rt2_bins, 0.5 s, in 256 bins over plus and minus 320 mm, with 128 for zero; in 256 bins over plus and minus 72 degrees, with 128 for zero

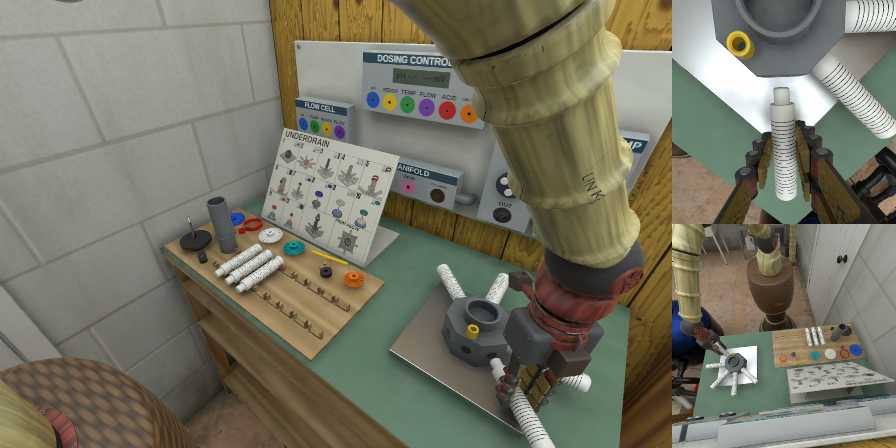R 465 -465 68, 1 -1 -100, 54 -84 1, 26. Base. Camera 112 -348 571, 73 39 -56, 45 -89 -3

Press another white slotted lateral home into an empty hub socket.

0 133 131 127 128 129 127 220 128 128 128
